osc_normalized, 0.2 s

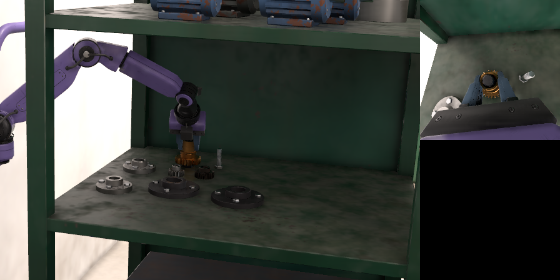R 549 264 1047, -11 63 -77, 98 17 0, 35. Camera 1018 -1588 1514, -21 95 -23, 97 23 5

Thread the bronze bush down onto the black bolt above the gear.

[0.000, 0.000, 0.000, 0.000, 0.000, 0.000, -0.31]
